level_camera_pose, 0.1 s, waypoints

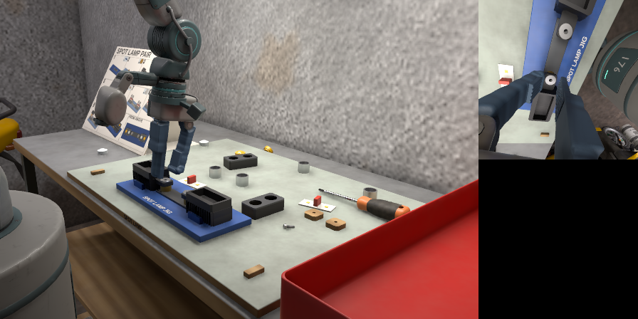R -153 285 826, -14 99 -8, -75 -16 -64, 25. Base. Camera 362, 0 30 95, 100 0 0
R462571456486599492425484436025 B500500500

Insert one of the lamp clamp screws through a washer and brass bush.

R462565456486599492425484436025
